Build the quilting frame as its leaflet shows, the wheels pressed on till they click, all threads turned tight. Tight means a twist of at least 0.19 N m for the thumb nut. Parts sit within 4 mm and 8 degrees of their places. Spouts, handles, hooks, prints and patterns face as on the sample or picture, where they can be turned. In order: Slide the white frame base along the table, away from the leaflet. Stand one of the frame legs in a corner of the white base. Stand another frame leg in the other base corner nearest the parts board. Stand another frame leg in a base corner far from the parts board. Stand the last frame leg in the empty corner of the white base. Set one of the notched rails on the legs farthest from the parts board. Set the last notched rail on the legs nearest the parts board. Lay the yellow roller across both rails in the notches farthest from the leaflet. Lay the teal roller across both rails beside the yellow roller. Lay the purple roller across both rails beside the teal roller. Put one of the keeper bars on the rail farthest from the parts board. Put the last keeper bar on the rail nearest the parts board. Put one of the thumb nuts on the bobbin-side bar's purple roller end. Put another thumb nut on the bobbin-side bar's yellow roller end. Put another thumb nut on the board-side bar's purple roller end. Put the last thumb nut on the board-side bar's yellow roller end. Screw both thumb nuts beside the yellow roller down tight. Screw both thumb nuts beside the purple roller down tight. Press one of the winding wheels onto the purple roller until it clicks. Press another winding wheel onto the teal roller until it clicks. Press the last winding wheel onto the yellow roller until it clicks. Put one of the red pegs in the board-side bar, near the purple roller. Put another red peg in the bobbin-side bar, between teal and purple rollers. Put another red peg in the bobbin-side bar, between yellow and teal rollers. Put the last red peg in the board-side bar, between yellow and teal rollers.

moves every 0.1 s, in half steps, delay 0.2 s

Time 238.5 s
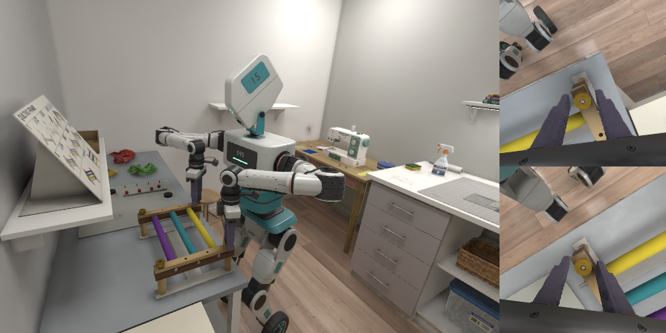C520 R451644515500600500492500400044e399582569 L494644441500600500533500405044e565570419

R500500500500394500500 L500500500500394500500e501490503
R500500500500394500500 L500500500500394500500
R500500500500394500500 L500500500500394500500
R500500500500394500500e499502497 L500500500500394500500e501490503
R500500500500394500500 L500500500498394499500
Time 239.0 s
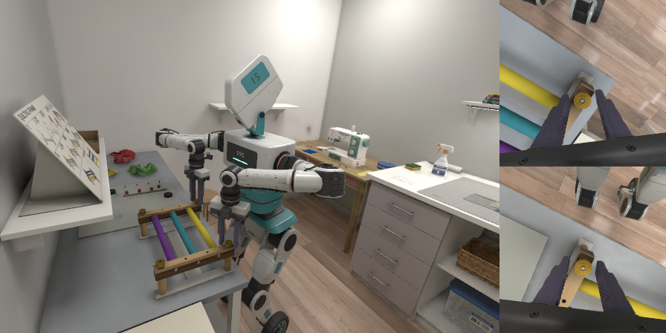C520 R451644515500600500580500440044e399584569 L494644441500600500597500478044e565567420

R500500500500394500500 L500500500498394499500
R500500500500394500500 L500500500500394500500
R500500500500400500500 L500500500500402500500e501488503
R500500500500438500500 L500500500500438500500
R498500499499478502500
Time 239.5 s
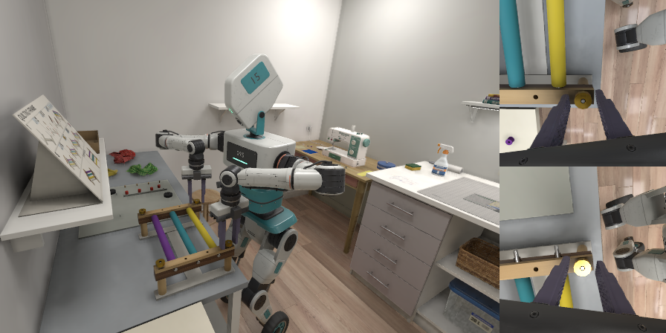C520 R451644515501600500593499536044e399586569 L494644441500600500571500570044e565565420

hold
L500500500500500500500
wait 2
R502500501500500500474 L500500500500500500475
hold
R500500500
